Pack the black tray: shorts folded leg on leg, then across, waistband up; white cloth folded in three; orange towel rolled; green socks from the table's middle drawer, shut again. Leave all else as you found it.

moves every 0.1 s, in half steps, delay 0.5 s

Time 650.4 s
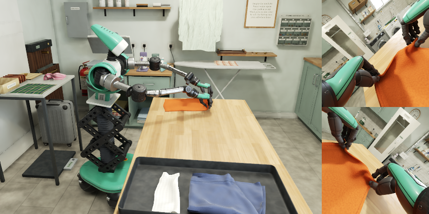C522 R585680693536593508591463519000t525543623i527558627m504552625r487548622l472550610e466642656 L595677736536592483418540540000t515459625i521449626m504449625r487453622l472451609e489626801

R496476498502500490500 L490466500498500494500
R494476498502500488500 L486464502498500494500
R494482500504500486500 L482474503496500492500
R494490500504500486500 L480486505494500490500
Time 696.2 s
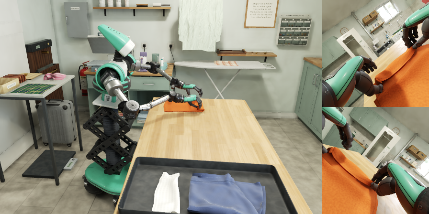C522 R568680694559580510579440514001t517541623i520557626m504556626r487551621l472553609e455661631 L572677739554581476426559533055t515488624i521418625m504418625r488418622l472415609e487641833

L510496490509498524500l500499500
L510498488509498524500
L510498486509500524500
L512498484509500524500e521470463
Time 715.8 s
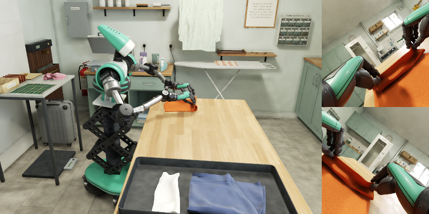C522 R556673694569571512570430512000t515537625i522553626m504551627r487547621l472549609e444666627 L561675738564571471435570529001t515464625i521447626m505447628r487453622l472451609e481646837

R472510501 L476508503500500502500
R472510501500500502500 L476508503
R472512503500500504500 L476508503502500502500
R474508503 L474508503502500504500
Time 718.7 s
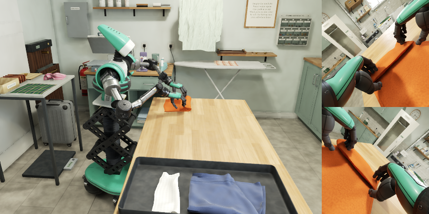C522 R534680697529595506593470520036t515521624i521572625m504572625r488572622l472574609e446657622 L540680740527595487414530542035t515478625i521428625m504428625r488428622l473426609e483636839

R498498500496500512500 L498498500506500512500
Le504490496
R500500500500500500500 L498500500500500500500
hold
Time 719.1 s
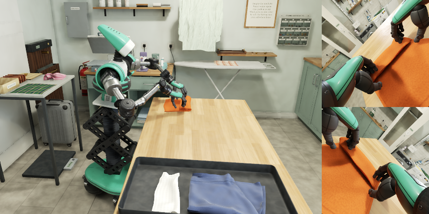C522 R533680697515599504596484522036t515521624i521572625m504572625r487572622l472574609e451655624 L539680740514599493412516545035t515478625i521428625m504428625r488428622l473426609e485633837

R498500500
hold
hold
hold
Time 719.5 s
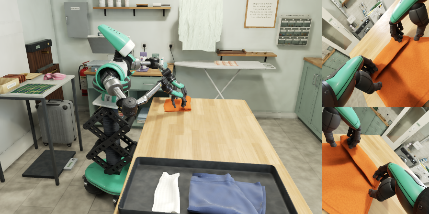C522 R533680697510599502597490522036t515521624i521572625m504572625r487572622l472574609e453654625 L538680740509599495412510545035t515478625i521428625m504428625r488428622l473426609e486632836

R500496500i500501500r500501500l500501500 L500496500t500501500l500499500
R502482502t500494500i500506500m500506500r500507500l500507500 L502484500500500502500t500506500i500494500m500494500r500494500l500494500
R508468504500500502500t500493500i500507500m500507500r500507500 L506470500t500508500i500493500m500493500r500493500l500493500
R516466504500500508500l500506500 L514466498502500508500t500506500l500494500
R522474503500500514500r500502500 L524472497502500514500
R534486503503498520500 L534484495503502520500
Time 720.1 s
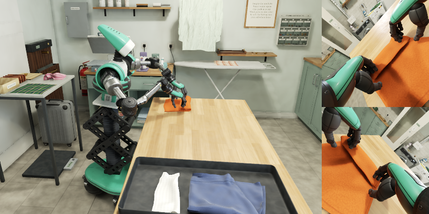C522 R533680697510599502597489522036t515521624i521572625m504572625r487572622l472574609e453654625 L538680740510599495412511546035t515478625i521428625m504428625r488428622l473426609e486632836

R546492503505498522500 L544492493501502522500
R558496501505498524500 L554496491501502524500
R564496500505500524500 L560498490501500524500
R556496501504500518500 L554498491501500520500
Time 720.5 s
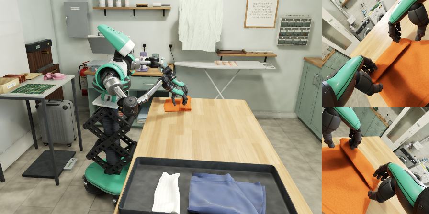C522 R535674698507600503597493522049t515515624i521579625m504579625r487579622l472581609e458652628 L540675740506600496411507546049t515485625i521421625m504421625r488421622l472419609e488629834

R542498501502500512500 L540498493500500512500e521492461
R522498499 L520498495500500506500
R506498500500500502500
hold
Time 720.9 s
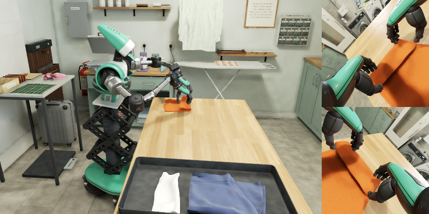C522 R544673698490599505597508523050t515514624i521579625m504579625r487579622l472582609e468650636 L549673739489599497412492547049t515485625i521421625m504421625r488421622l472418609e493628826

hold
R500500500
hold
hold
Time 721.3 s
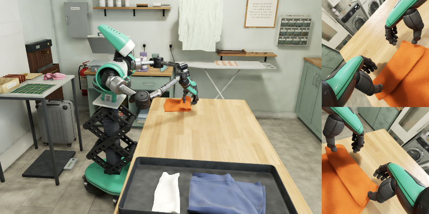C522 R551673698482598507596516524050t515514624i521579625m504579625r487580622l472582609e472648641 L556673737481598497413484547049t515485625i521421625m504421625r488421622l472418609e496627821

R502500500
hold
hold
hold
R500498500 L502500500
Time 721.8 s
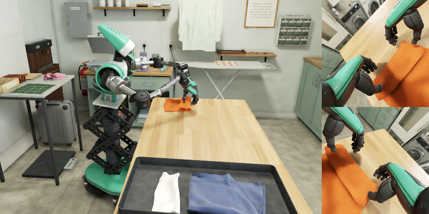C522 R551673698482598507596516524050t515514624i521579625m504579625r487580622l472582609e472648641 L556673737481598497413485547049t515485625i521421625m504421625r488421622l472418609e496627821

R504498500 L504500500 B498500500
R508498498 L508498500 B496500500
R510498498 L510498500 B494500500
R514498498 L514496500 B492500500
R520498499 L518500498 B490500500
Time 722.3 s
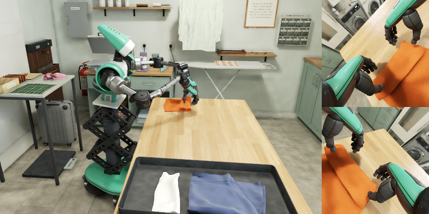C522 R552673698482598507596516524050t515514624i521579625m504579625r487580622l472582609e473648641 L556673737481598497413485547049t515485625i521421625m504421625r488421622l472418609e496627821

R522498497 L522500497 B488500500
R524498497 L526500497 B486500499
R528500497 L528498497 B485500499
R530498497 L528498495 B484500500
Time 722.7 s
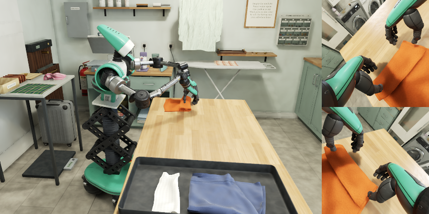C522 R552673698482598507596516524050t515514624i521579625m504579625r487580622l472582609e471648643 L556673738481598497413485547049t515485625i521421625m504421625r488421622l472418609e494628820

R532498497 L532498497 B484500500
R532500497 L534500497 B483500500
R532498497500500498500 L532498495 B483500499
R532500495 L532500495 B483500500
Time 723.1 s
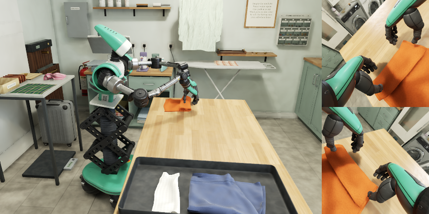C522 R552673698482598507596516524050t515514624i521579625m504579625r487580622l472582609e469647645 L556673737481598497413484547049t515485625i521421625m504421625r488421622l472418609e492628817

R530498495 L530498495 B484500500
R530498497 L530500497 B484500500
R530498497 L528500497 B485500499
R526500497 L526500497 B486500499
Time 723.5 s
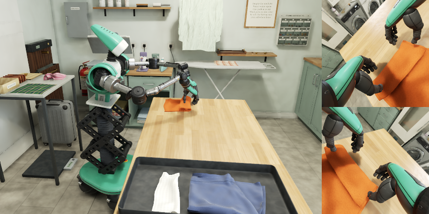C522 R552673698482598507596516524050t515514624i521579625m504579625r487580622l472582609e465644652 L556673738481598497413484547049t515485625i521421625m504421625r488421622l472418609e486628812

R522498497 L524498499 B488500500
R520500497 L520500497 B489500500
R516500500 L516498498 B492500500
R512500500 L512500498 B494500500
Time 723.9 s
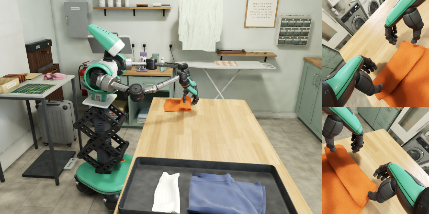C522 R552673698482598507596516524050t515514624i521579625m504579625r487580622l472582609e461641658 L555673737481598497413485547049t515485625i521421625m504421625r488421622l472418609e481628807

R508498500 L508498500 B496500500
L504502500502500500500
hold
hold
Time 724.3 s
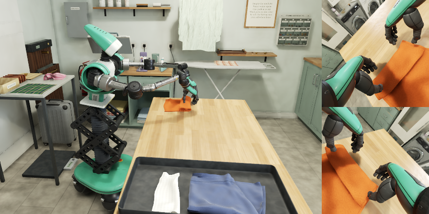C522 R551673698482598507596516524050t515514624i521579625m504579625r487580622l472582609e459639662 L555673737481598497413485547049t515485625i521421625m504421625r488421622l472418609e477628802

hold
hold
hold
R500506500 L500506500
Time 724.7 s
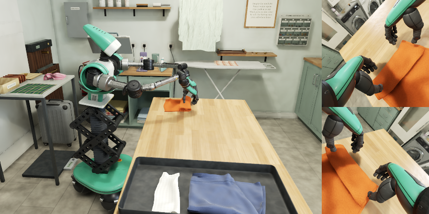C522 R551673698483598507596515524050t515514624i521579625m504579625r487580622l472582609e458638663 L555673737481598498413485547049t515485625i521421625m504421625r488421622l472418609e476628801

R502514500500500502500 L502514500500500502500
R504524502 L504524500
R504526502500500502500 L504526500500500502500
R504530502500500504500 L504530500500500502500
R504528504 L504530500500500504500
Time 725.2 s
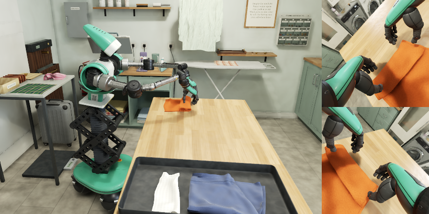C522 R551673698483598507596515524050t515514624i521579625m504579625r487580622l472582609e458638663 L555673737481598498413485547049t515485625i521421625m504421625r488421622l472418609e476628801

R504522504 L502524500
R502516500500500500500 L502516500
R500508500
hold
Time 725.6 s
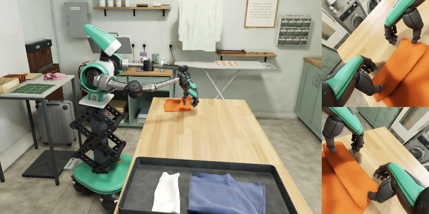C522 R552679698480598507596517524050t515514624i521579625m504579625r487580622l472582609e459639666 L556679737480598498413483547049t515485625i521421625m504421625r488421622l472418609e476630799

L500502500
hold
R500500500
Rt500505500i500496500m500496500r500496500l500496500 Lt499494500i500504500m500504500r500504500l500504500
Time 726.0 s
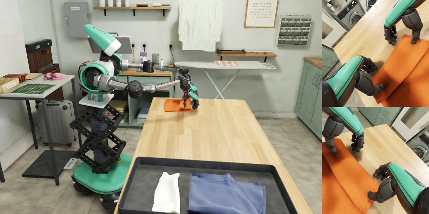C522 R553682699480598508595518524050t515514624i521579625m504579625r487580622l472582609e459640667 L557682737478598498414482547050t516486625i521421625m504421625r488421622l472418609e476632797

R498500498t500506500i500495500m500495500r500495500l500495500 L498502502t499493500i500505500m500505500r500506500l500505500
R496502498i500495500m500495500r500495500l500495500 L496502504i500505500m500505500l500505500
R494502498t500504500i500495500m500495500r500495500l500495500 L494502504t500494500i500505500m500505500r500506500l500505500
R494502500t500504500i500495500m500495500r500495500l500495500 L494500504i500504500m500505500r500506500l500505500
R492500498t500504500i500496500m500495500r500495500l500495500 L494502502500500498500t500495500i500504500m500505500r500506500l500505500
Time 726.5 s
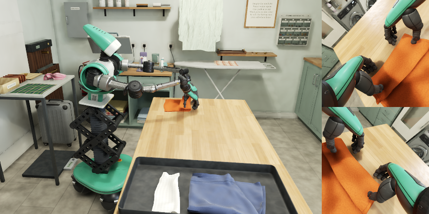C522 R553682699480598508595518524048t515515624i521578625m504578625r487579622l472581609e459640667 L557682737478598498414482547049t515486625i521422625m504421625r488421622l472419609e476632797

R492500498500500498500t500504500i500495500m500495500r500495500l500495500 L494500504t500495500i500504500m500505500r500506500l500505500
R492500496t500505500i500495500m500495500r500495500l500495500 L492500504500500498500t499494499i500504500m500505500r500506500l500505500
R494500498500500496500t500505500i500495500m500495500r500495500l500495500 L492500504500500496500t499494499i500504500m500505500r500506500l500505500
R494500498500500492500t500505500i500495500m500495500r500495500l500495500 L494500504500500490500t499494500i500505500m500505500r500506499l500505500
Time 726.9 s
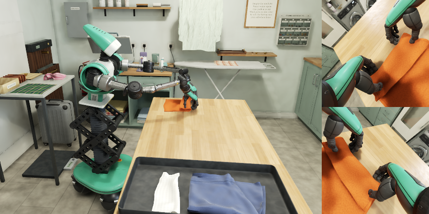C522 R552683699480598508595518524035t515521624i521572625m504572625r487572622l472574609e458641666 L556683738478598498414482547036t515479625i521428625m504428625r488429622l472426609e476632799

R492500498498500486500t500505500i500495500m500495500r500495500l501494500 L494498504498500486500i500505500m500505500r500506499l500505500
R490498498497500482500t500506500i500494500m500495500r500495500l501494500 L492498504497500482500t500495500i500505500m500506500r500506500l500505500
R490500498497500482500t500506500i500494500m500494500r500495500l500495500 L490500504497500482500t500493499i500506500m500506499l500505500
R490500498497500482500t499507499i500493499m500494499r500495500l500495500 L490500504497500482500t499492499i500506500m500507499r500505500l501505500
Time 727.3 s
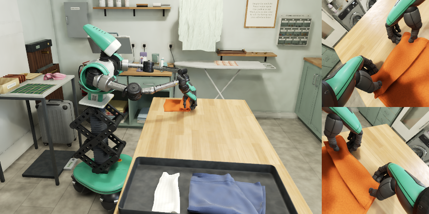C522 R550683698481598507596516524025t515526625i521567625m504565625r487566622l472568609e457643663 L554683739480598498413483547026t515474624i521432625m504434625r488437622l472432609e476633802

R492500498497500482500t499507499i500492499m500494499r500495500l500495500 L492500504497500480500i500507499m500507499r500506499l501506500e489498538
R492500498497500478500t499507499i500492499m500494499r500495500l500495500 L492500506497500476500t499496499i500507499m500507499r500506499l500505500e489498540
R492500498497500474500i500494500m500494500r500495500l500495500 L492500506497500472500t499499500i500507500m500508499r500506500l500505500
R492502498497498470500t499502499i499493499m500494499r500495500l500495500 L492500506495500472500m500508499r500505500l500505500
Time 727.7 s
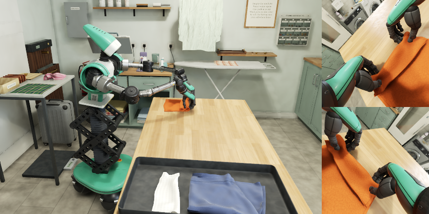C522 R549682698491599506597507523017t516530625i521563626m504561626r487560622l473561609e454646658 L553682739490599497412493547019t516472625i521437626m504438626r488443622l472438609e475633808

R492500496497498474500i499496499m500492499r500494500l500494500 L494500504495500474500i500508499m500508498l500505500
R496500496498500484500m501492498 L496502504i500509498m501509498l500504500
Rt499506499i500495498m501497498 Lt498494499i500505499m501505498
Rt500513497i499491497m501496497 Lt499486496i499508497m501506497
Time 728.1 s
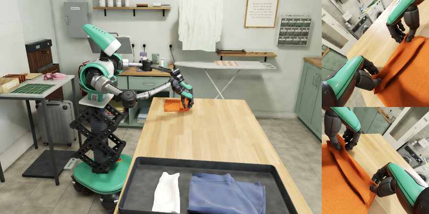C522 R548682698508600504597491523008t516533625i522557627m504556626r487553622l472555609e448652650 L552681740508600494412509547010t517468625i521443626m504443627r487449622l472445609e472634818

Rt500519494i499488496m500495496 Lt500479494i498511496m500508496
Rt501521492i499487495m500493496 Lt500477492i498513495m500509495
Rt501521493i499487495
Rt501520493
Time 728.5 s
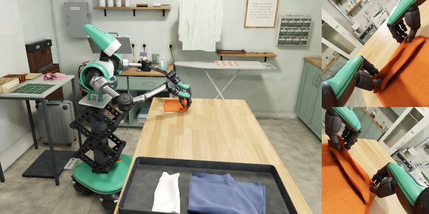C522 R547681698521598503595479524008t516532625i521556626m504553627r487548622l472549609e444655646 L551681740519598492414521547008t517470626i522447626m504447627r487452622l472450609e470635823

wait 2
R500502496500500498500 L502502504500498496500
R498500496502502494500 L502498504498498494500
R498496496502502490500 L500496506496498490500
R498492496504502486500e486504484 L498494506494498486500
R498492496504502484500 L498492506494498484500
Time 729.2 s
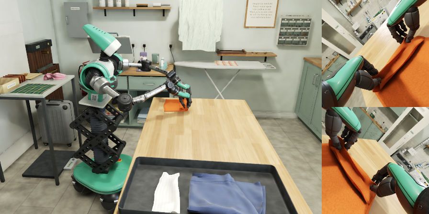C522 R547681698521598503595479524005t516534625i521555626m503554626r487547622l472549609e444655646 L551681740519598492414520547005t517467625i520447626m503446627r487452622l472451609e470635823

R496492496503502482500i499487495 L498490504492498484500
R496490496503502482500 L498490504492496484500
R496490496504502484500 L498490504492496484500
R496490496506504484500 L498488504492498484500t500480493
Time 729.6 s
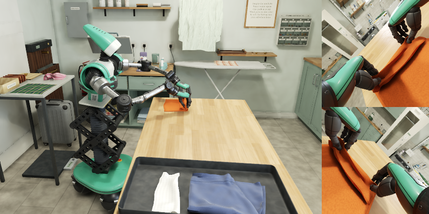C522 R547680698527596504593473523005t516534625i521555626m503554626r487547622l472549609e442656644 L551680740525596489415527545005t517466625i520447626m503446627r487452622l472451609e469636825

R496490498505504482500 L496490504492498484500
R496490498503502482500 L496490504492498484500e488512514
R496490498503502482500 L498488504491498482500
R496490498503502482500 L498490504492498484500
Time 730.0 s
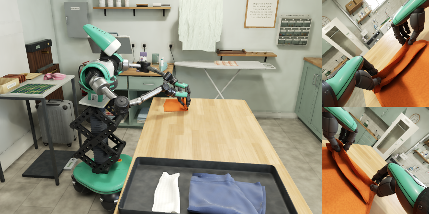C522 R546678698537593506590462521005t516535625i521555626m503554626r487547622l472549609e439658642 L551678740535593485418538542004t517466625i520447626m503446627r487452622l472451609e467638828

R496490498505502482500 L496490502492498484500
R496490498506502484500 L498490502492498484500
R496492498506502484500 L496490502491498482500
R496490500503502482500 L498490502491498482500
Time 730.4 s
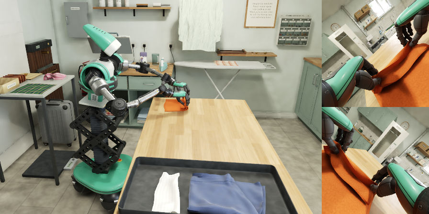C522 R546676698549586509585450518005t516535624i521556627m503554627r487547622l472549609e434662640 L551676740546587480423550539004t517466625i520447626m503446627r487452622l472451609e464642831

R496492500503502482500 L496492502492498484500
R496492500504502484500 L498492502492498486500
R496494500504502490500 L498494502494498490500
R498496500502500494500 L498496502496498494500
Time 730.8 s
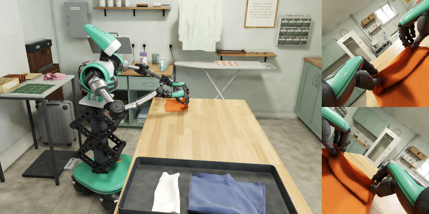C522 R545673698559580511578440515005t516536624i521556627m503555627r487547622l472549609e430666640 L550674740555580475428560534004t517466625i520447626m503446627r487452622l472451609e461647833

hold
hold
hold
R498504498 L498506500
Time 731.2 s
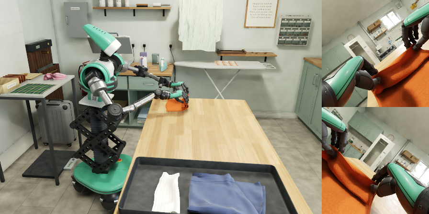C522 R545672698568573512572431512004t516536624i521556627m503555627r487547622l472549609e427671641 L550672740563573472434569530004t517465624i520447626m503446627r487452622l472451609e459651834

R494508498500500498500 L494514500500500498500
R490510498e490506496 L490520500
R486510500500502496500e488508496 L486520500500500498500e492510504
R482510501e484508494 L484516502498500498500e492506506
R478508501e482508495 L480512503
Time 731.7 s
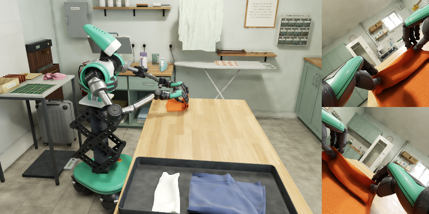C522 R545672698568572512571431513004t516536624i521556627m503555627r487547622l472549609e427671641 L550672740564572472434570529004t517465624i520447626m503446627r487452622l472451609e458652834

R474504501e480508493 L476508503
R470504501e478508491 L474504503
R470504501e478506491 L474504503
R470506501500500502500e478504491 L474504503
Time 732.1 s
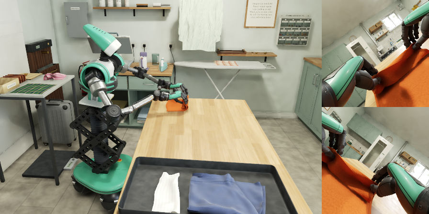C522 R544673698569571512570430512004t516536624i521556627m503555627r487547622l472549609e425672641 L548675740564571472435570529004t517465624i520447626m503446627r487452622l472451609e457654834

R472508501 L474506503502500502500
R472510499500500502500 L474504503
R474510499500500504500 L474504503502500502500
R474510499 L474504505502500504500
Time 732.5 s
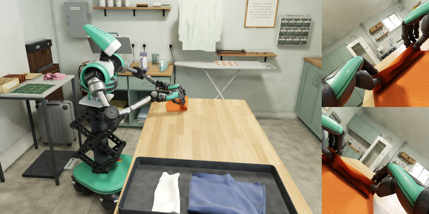C522 R538675698570571512569429512004t516536624i521556627m503555627r487547622l472549609e420674639 L543677740565571471435571529004t517465624i520447626m503446627r487452622l472451609e455655836

R474510501498500504500 L474504503
R474510501498500504500 L476502505502500504500
R478508499498500504500 L480500503502500504500
R484506498500500504500 L486500502
